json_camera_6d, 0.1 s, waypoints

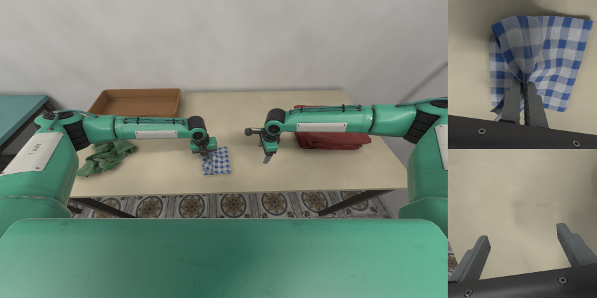R 188 18 709, 0 57 82, -9 -82 57, 85. L -73 37 734, 15 56 82, 99 -12 -10, 6. Base. Head 0 55. Camera 1486, 0 -57 -82
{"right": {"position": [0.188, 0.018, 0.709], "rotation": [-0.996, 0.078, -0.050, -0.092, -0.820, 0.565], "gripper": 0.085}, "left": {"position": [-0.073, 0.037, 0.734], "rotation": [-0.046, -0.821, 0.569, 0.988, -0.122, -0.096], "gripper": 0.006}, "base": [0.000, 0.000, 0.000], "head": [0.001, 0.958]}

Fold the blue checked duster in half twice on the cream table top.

{"right": {"position": [0.218, 0.019, 0.710], "rotation": [-0.996, 0.077, -0.047, -0.090, -0.819, 0.567], "gripper": 0.085}, "left": {"position": [-0.063, 0.029, 0.723], "rotation": [-0.046, -0.820, 0.570, 0.986, -0.129, -0.106], "gripper": 0.004}, "base": [0.000, 0.000, 0.000], "head": [0.001, 0.957]}
